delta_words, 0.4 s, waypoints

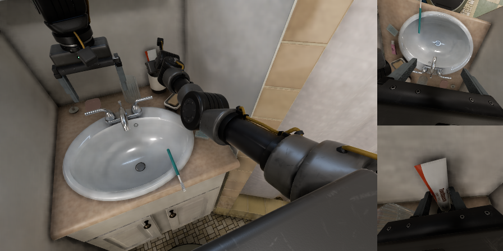R -160 489 774, -40 55 74, 88 0 48, 44. L -227 305 373, 0 100 0, -93 0 -37, 110. Head -22 50. Camera 616, 0 77 64, 100 0 0

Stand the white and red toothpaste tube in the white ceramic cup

R up 1 tipaway 0 open 16 L right 0
